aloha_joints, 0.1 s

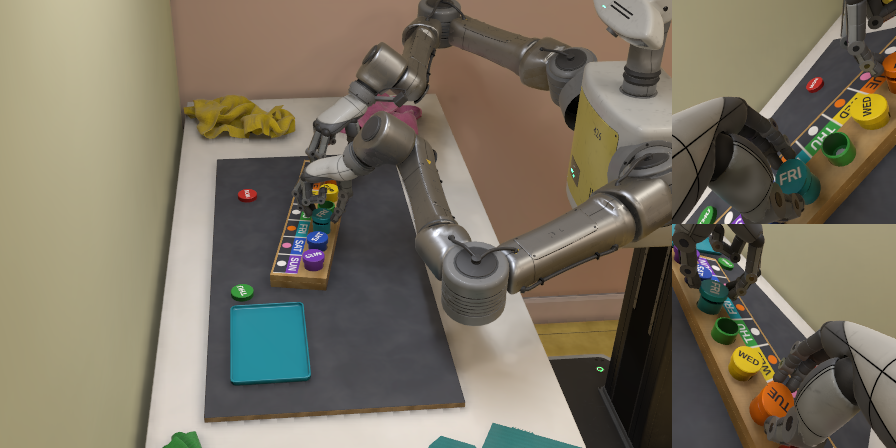R joints 71 71 -66 131 56 -61 62, 611 -169 84, 8 6 -100, 91 40 9, 36, tips 14 25 134, 26 77 136, 6 76 135, -11 44 65. L joints 71 42 -59 118 47 -79 60, 650 14 84, 10 -3 -99, -89 44 -11, 35, tips 14 -23 134, 26 -75 136, 7 -74 135, -11 -45 64. Torso joints 553. Base. Camera 748 1506 1015, -7 -84 -54, -100 8 0
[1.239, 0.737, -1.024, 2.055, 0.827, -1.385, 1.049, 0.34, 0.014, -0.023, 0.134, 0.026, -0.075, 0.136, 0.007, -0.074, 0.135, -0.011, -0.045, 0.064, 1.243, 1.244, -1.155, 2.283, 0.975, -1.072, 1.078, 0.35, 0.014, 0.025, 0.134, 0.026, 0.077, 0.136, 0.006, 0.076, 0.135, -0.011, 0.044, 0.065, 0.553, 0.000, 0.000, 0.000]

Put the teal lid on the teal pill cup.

[1.228, 0.734, -1.030, 2.053, 0.814, -1.378, 1.048, 0.20, 0.015, -0.029, 0.133, 0.026, -0.072, 0.135, 0.007, -0.073, 0.135, -0.011, -0.044, 0.065, 1.224, 1.240, -1.156, 2.283, 0.949, -1.059, 1.085, 0.20, 0.012, 0.029, 0.133, 0.025, 0.076, 0.135, 0.006, 0.073, 0.135, -0.011, 0.044, 0.065, 0.553, 0.000, 0.000, 0.000]
